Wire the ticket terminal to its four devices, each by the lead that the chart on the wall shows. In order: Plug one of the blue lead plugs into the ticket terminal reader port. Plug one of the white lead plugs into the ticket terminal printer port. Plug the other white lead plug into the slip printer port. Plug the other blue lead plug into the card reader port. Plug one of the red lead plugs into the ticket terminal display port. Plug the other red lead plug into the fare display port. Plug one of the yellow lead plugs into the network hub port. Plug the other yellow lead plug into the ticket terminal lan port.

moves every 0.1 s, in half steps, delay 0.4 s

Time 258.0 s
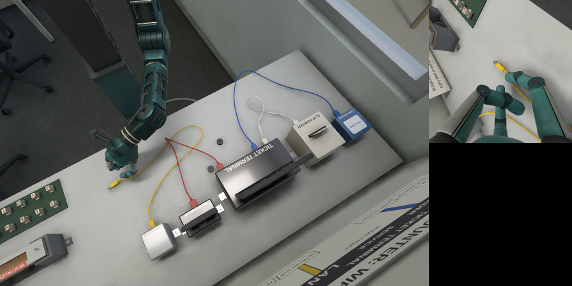C568 R416682295456582464563557553027t500530606i516509652m485509652e450638391

R493522495
R494516497500502500500
R496512497
Ri499500500
R500506502i500500501m499501501
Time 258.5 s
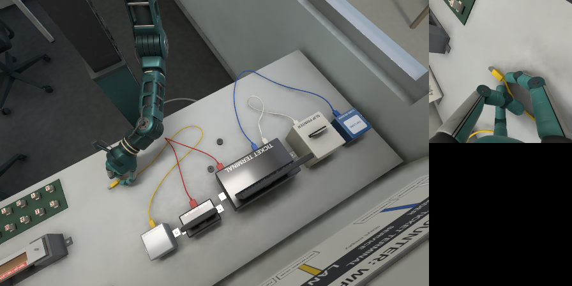C568 R412691292456582464563557553027t500530606i516509652m485509652e449637387

Ri501500502m498501502
Ri502501503m497502502
Ri492495500m508496500
Ri485491492m515491492
Ri487493492m514492492
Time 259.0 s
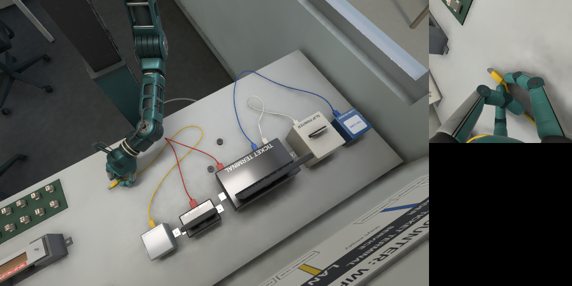C568 R412692292455582464563558552025t500530606i514508652m486508652e449637386

Ri492496495m508496495
Ri492497496m507497496
Ri492497496m506497497
Ri492497496
Ri492497496
Ri492497496
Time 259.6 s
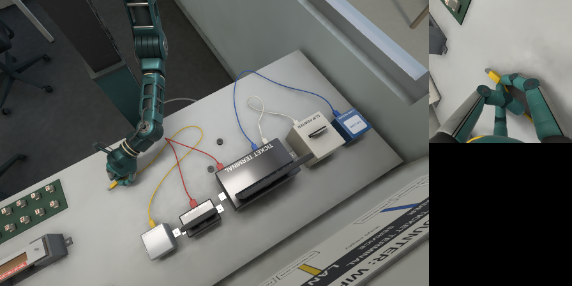C568 R412693292455582464563557552017t500530606i509505651m491505651e449637386

Ri492497496
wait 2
R500504500
R500508500
hold
R500506500t500500499
R500496500t500499500
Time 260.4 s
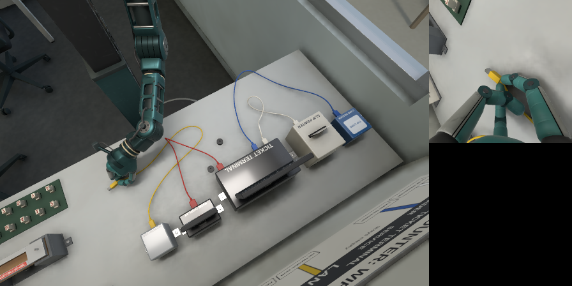C568 R412693292455582464563557552017t500530606i509505651m490506651e449637386

R500484500
R500474500t500500501
R500474500
R500482500t500500498
hold
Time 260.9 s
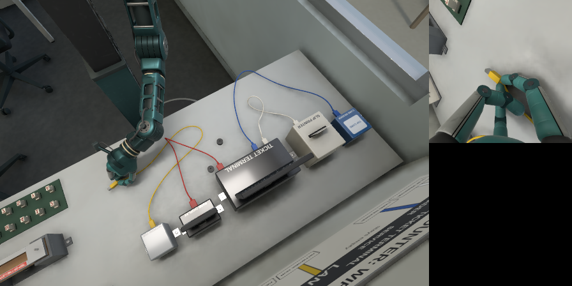C568 R412692292455582464563557552017t500529606i509505651m490506651e449637386

hold
hold
Ri491495494m506497500
Rt500500501i484491489m508495500
hold
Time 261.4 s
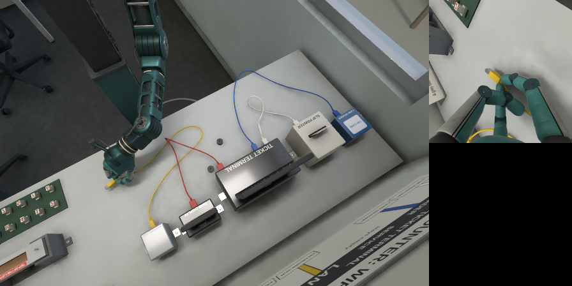C568 R412688292455582464563557552017t500529605i509505651m490506651e449637387

Rt500500502m510494498
Rm513492494
hold
Rt500500498
hold
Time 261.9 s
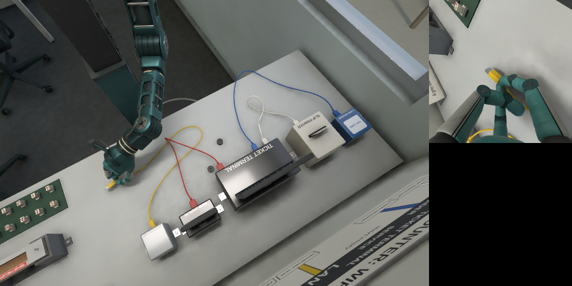C568 R412688292455582464563557552015t500529605i506503649m489506655e449637387

hold
hold
hold
R500484502
R501468504
R508454514500498500500
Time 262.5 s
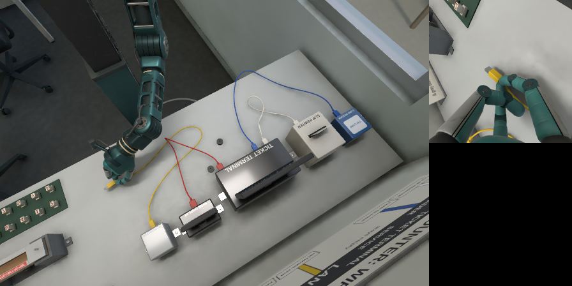C568 R412688292455582464563557552015t500529604i506503650m490506655e449637387

R516448525502494502500
R527444543507490507500
R538444560510484512500
R549452570512478514500
R556460573513474519500
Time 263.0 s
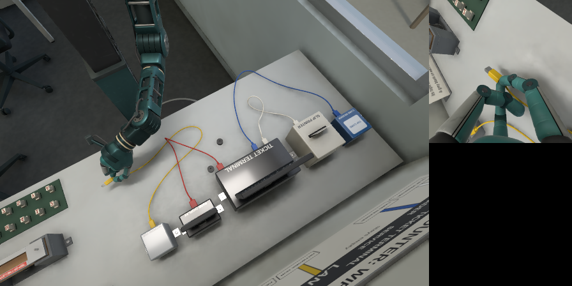C568 R413679295456582463562558554015t500529605i506503650m490506655e450638392

R559468569515472521500
R557476565515472521500
R557482559513472521500
R556484553511472520500
R557488547510472522500
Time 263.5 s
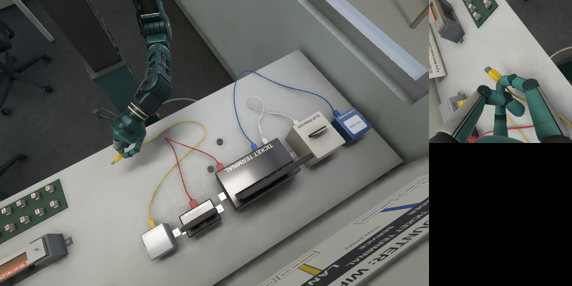C568 R426666313451579463540558570015t500529604i506503650m490506655e450640411

R557492545510472522500
R558496539508472522500
R559498535508472524500
R559500531508472524500
R560502527506472523500
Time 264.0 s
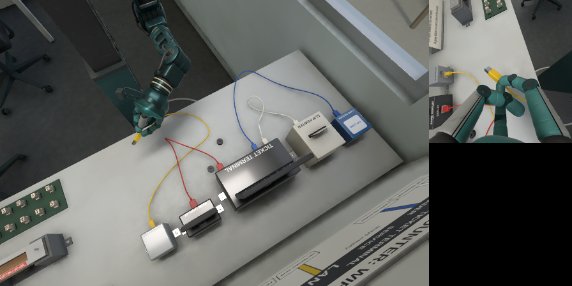C568 R442662327446572457508556583015t500529605i506503650m490506655e442639424

R561504523504472523500
R562506519504472523500
R562508515504472525500
R563510511502472525500
R564512505500472524500
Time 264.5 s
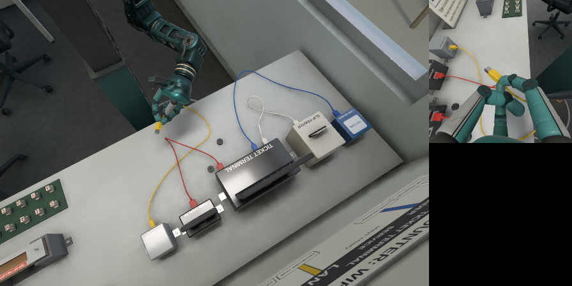C568 R458661335444563446474549583015t500529604i506503650m490506655e435638423

R565514501500472522500
R566516495498472522500
R569520488498472524500
R573526478496474524500
R574530471496474522500
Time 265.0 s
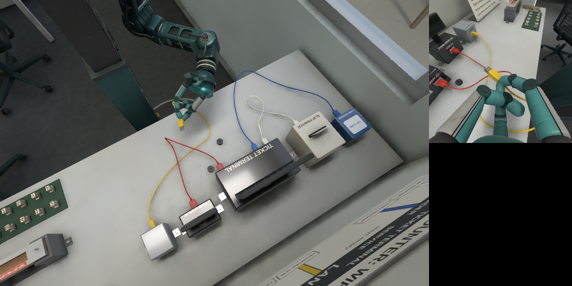C568 R475664337447550432443538573015t500529605i506503650m490506655e436639417

R572534462495476517500
R569538457495480515500
R556538457498486510500
R544534459
R530528467500498500500
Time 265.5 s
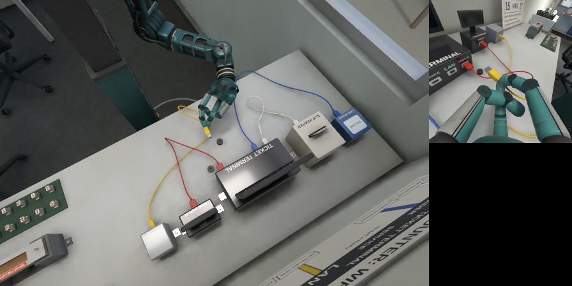C568 R495670330455536418421526555015t500529604i506503650m490506655e447640412

R518522479
R508514487
hold
hold
R500500500
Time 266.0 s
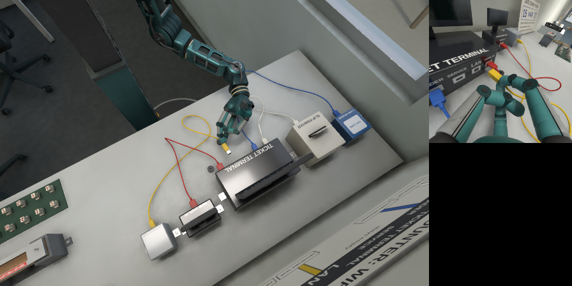C568 R506679320458533415416523550015t500529605i506503650m490506655e460640405

hold
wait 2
R503514494
R508526489502502498500
R511526486502504498500
R509520485502504498500
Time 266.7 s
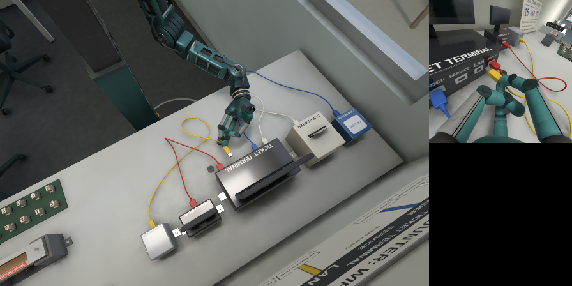C568 R506680319459533415416523550015t500529604i506503650m490506655e461639405

R506512487
R506506491
R503504494
hold
hold
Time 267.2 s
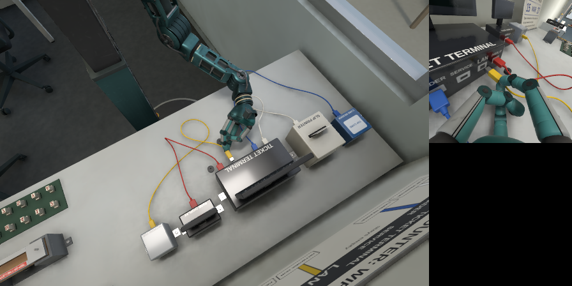C568 R508685316457535417418523552015t500529605i506503650m490506655e467638401

R502500500
hold
hold
hold
hold
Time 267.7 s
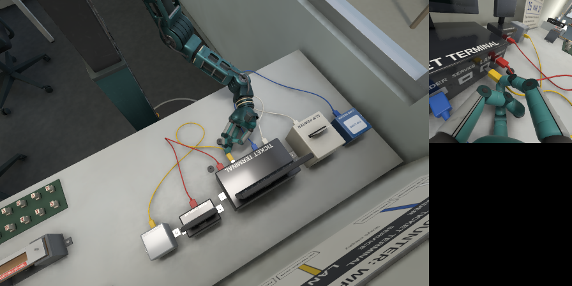C568 R509686315457535417418523552015t500529604i506504650m490506655e468638400

R498500500500504500500
R498498500498506500500
R500498500498504500500
hold
R500500500500502500500
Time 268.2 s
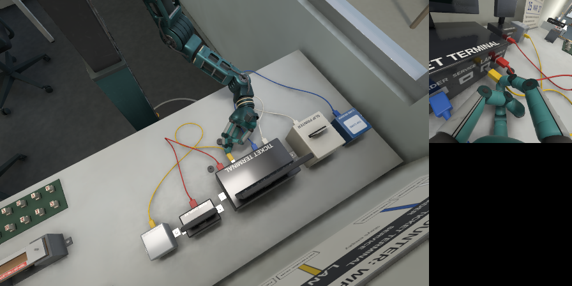C568 R509686315457535417418523552015t500529604i506503650m490506655e469638400

hold
hold
hold
hold
R500500498500498500500
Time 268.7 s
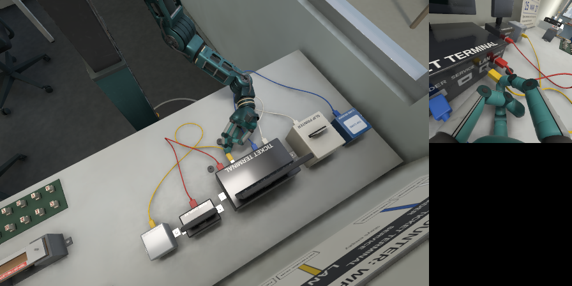C568 R508685315454534418420524555015t500529604i506503650m490506655e470637399

R501502496
R501502494
R503500494
R505498495
R503500496
R503500496
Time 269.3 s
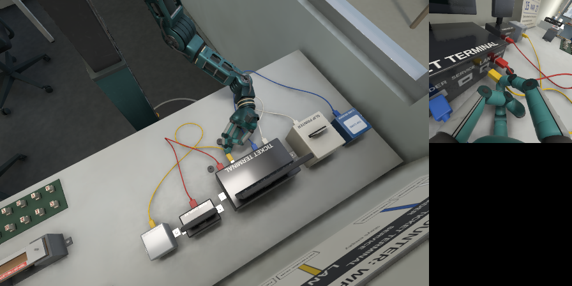C568 R509686315455534418419524554015t500529604i506503650m490506655e470637399

hold
R501500496
R501500496
hold
hold
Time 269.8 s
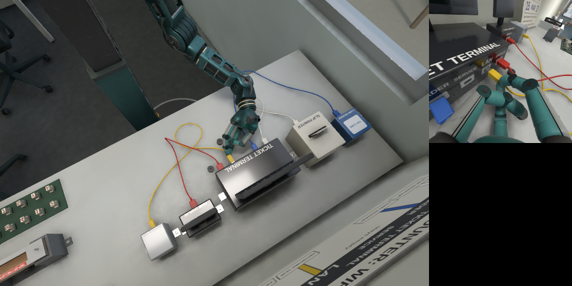C568 R509686314455534418419524554015t500529604i506504650m490506655e471637398

hold
R505500495
R506500491
R506498489
R506500489
R508498489
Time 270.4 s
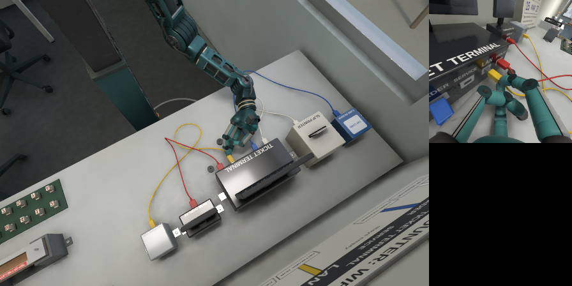C568 R509686313455534418419524554015t500529604i506504650m490506655e472637398

R510498488500498498500
R511498486t500500502
R513498484
Rt500500499
hold
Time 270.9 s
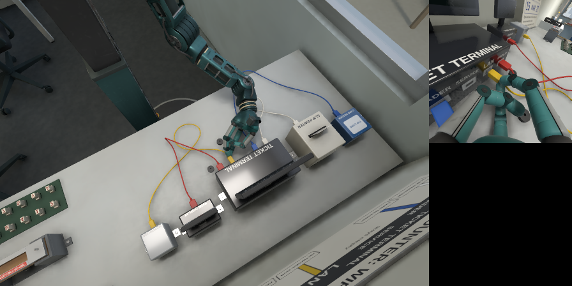C568 R510686312455534418420524554015t500529604i506504650m490506655e473636397

hold
R506500491
hold
R503500494
R500500498
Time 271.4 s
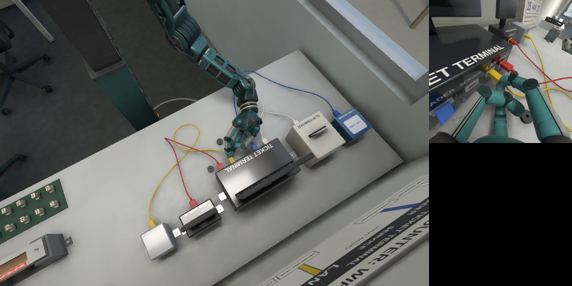C568 R511686311455535418420524554015t500529604i506504650m490506655e474636396

R498500500
R495502503
hold
hold
hold
Ri508505499m494503500
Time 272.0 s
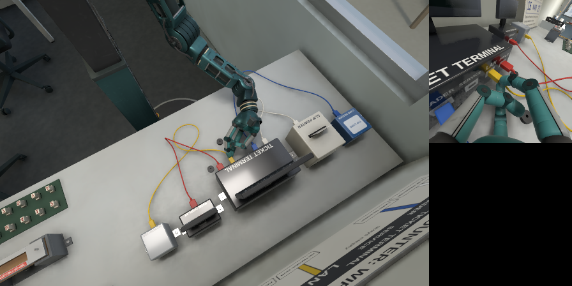C568 R511686312455535417419524554015t500529604i506503649m490506655e472636397

Rm492505500
hold
Rt500500501i510506502
Rt500500502i504503504m500500499
Ri501501503m502499498
Rt500500502i498499502
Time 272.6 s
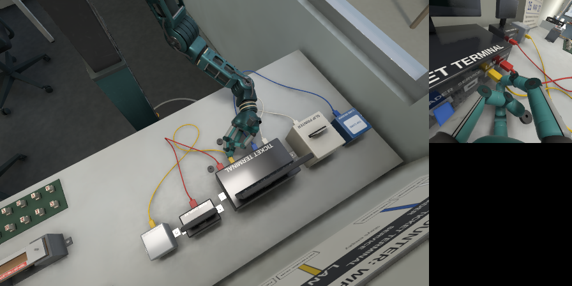C568 R510686312456535417419524554022t500529604i511507648m486508655e472636397

Ri498499501
Rm500500499
hold
hold
hold
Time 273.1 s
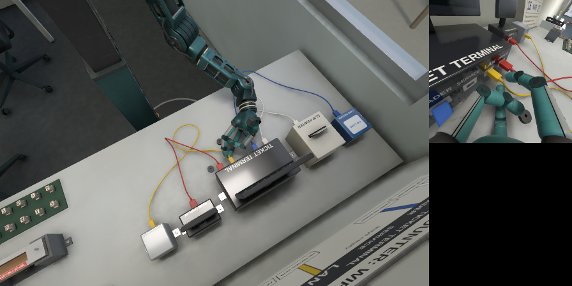C568 R510686312456535417419524554026t500529607i516509652m485509653e472636397

R505490509
R511478520
R513470531
R511462539
R506446546496502499500
R497434552494504499500
R488428555
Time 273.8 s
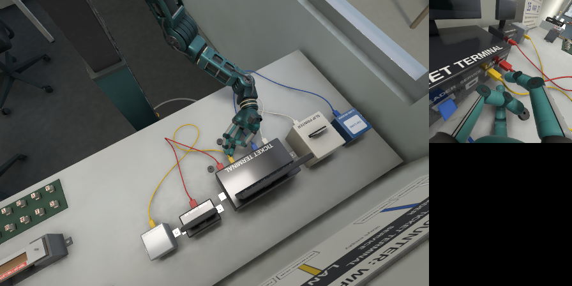C568 R512683315456535417419524554026t500529607i516509653m485509652e470637400

R483428552
R480436541502500500500
R483448529504498501500
R487458518
R492468509
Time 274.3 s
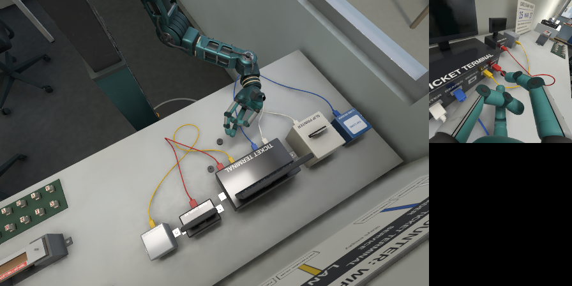C568 R511667328455533417420526554026t500529607i516509652m485509652e460640407

R497482504500500502500
R500494502
hold
hold
hold
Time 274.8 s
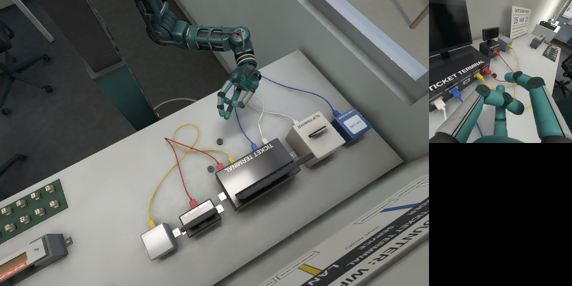C568 R508655334456535417419525553026t500529607i516509652m485509652e455640409

hold
hold
hold
hold
hold
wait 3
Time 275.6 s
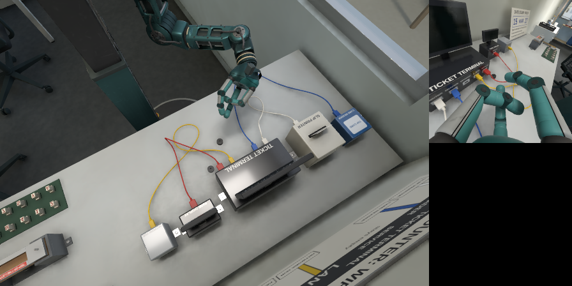C568 R508654334456535417419524553026t500529607i516509652m485509652e455640409

hold
hold
hold
hold
hold
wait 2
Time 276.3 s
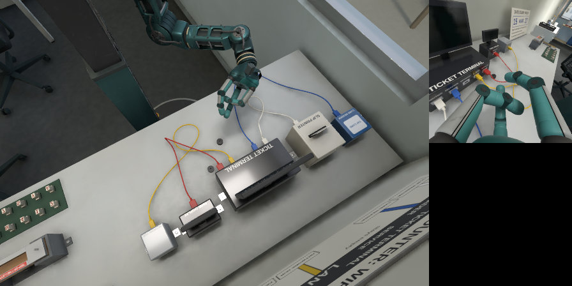C568 R508654334456535417419524553026t500529607i516509652m485509652e455640409

done
